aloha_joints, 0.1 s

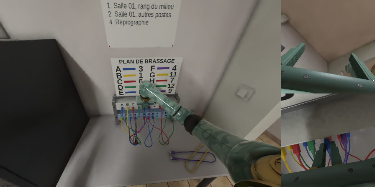R joints 54 29 -36 84 80 -126 92, 583 -282 1020, 28 -11 -95, -36 -93 0, 13. L joints -19 14 24 133 -143 -80 -82, 219 349 1301, 0 -14 99, -90 -44 -6, 110. Torso joints 408. Base. Head -25 32. Camera 124 -38 1467, 77 -36 -53, -42 -91 0
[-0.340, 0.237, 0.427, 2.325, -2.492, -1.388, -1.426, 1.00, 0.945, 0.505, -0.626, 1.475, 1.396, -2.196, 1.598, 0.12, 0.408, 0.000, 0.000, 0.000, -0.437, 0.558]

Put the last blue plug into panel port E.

[-0.338, 0.238, 0.426, 2.324, -2.493, -1.387, -1.428, 1.00, 0.949, 0.503, -0.626, 1.464, 1.383, -2.185, 1.586, 0.00, 0.408, 0.000, 0.000, 0.000, -0.436, 0.558]
